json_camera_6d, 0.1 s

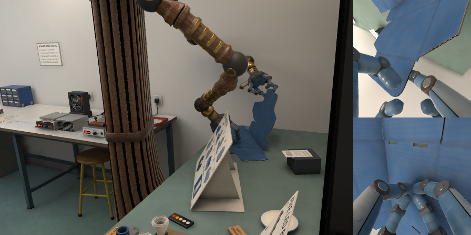R 338 119 1738, 71 67 20, -51 30 81, 12, tips 0 -16 179, 15 0 179, 1 15 179, -16 0 179. L 531 -126 1788, 28 80 -53, -18 59 79, 15, tips 0 0 179, 34 0 132, 0 -35 132, -34 0 132. Base. Camera 629, -5 -96 -27
{"right": {"position": [0.338, 0.119, 1.738], "rotation": [-0.482, 0.679, -0.554, -0.509, 0.297, 0.808], "gripper": 0.012, "thumb": [0.000, -0.016, 0.179], "index": [0.015, 0.000, 0.179], "middle": [0.001, 0.015, 0.179], "ring": [-0.016, 0.000, 0.179]}, "left": {"position": [0.531, -0.126, 1.788], "rotation": [-0.941, 0.127, -0.314, -0.184, 0.587, 0.788], "gripper": 0.015, "thumb": [0.000, 0.000, 0.179], "index": [0.034, 0.000, 0.132], "middle": [0.000, -0.035, 0.132], "ring": [-0.034, 0.000, 0.132]}, "base": [0.000, 0.000, 0.000]}

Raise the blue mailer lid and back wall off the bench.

{"right": {"position": [0.336, 0.129, 1.741], "rotation": [-0.484, 0.675, -0.556, -0.515, 0.294, 0.805], "gripper": 0.036, "thumb": [0.000, -0.016, 0.178], "index": [0.037, 0.017, 0.185], "middle": [0.013, 0.040, 0.187], "ring": [-0.015, 0.000, 0.179]}, "left": {"position": [0.567, -0.109, 1.795], "rotation": [-0.931, 0.143, -0.335, -0.193, 0.586, 0.787], "gripper": 0.015, "thumb": [0.000, 0.000, 0.179], "index": [0.034, 0.000, 0.133], "middle": [0.000, -0.035, 0.133], "ring": [-0.034, 0.000, 0.133]}, "base": [0.000, 0.000, 0.000]}
